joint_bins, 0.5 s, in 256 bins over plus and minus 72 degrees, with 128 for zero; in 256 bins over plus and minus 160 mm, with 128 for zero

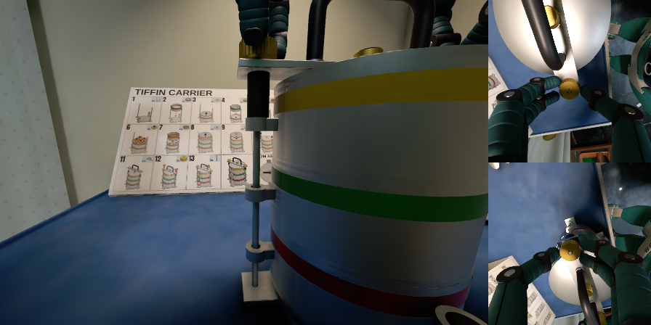R joints 136 65 -81 115 -60 90 75, 392 -103 221, 1 1 -100, -100 -7 -1, 25, tips 0 -22 146, 12 21 146, -12 20 146. L joints 127 54 -62 122 -61 98 -76, 329 56 221, 1 0 -100, -100 -7 -1, 26, tips 0 22 145, 12 -20 146, -12 -21 146. Torso joints 417. Base. Head 16 11. Camera 190 26 154, 94 28 -18, 28 -96 0

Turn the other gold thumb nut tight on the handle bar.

117 126 143 128 124 136 35 38 128 133 127 128 124 128 128 124 128 142 132 112 128 133 118 219 37 128 124 128 128 131 129 128 131 128 127 128 128 128 128 128
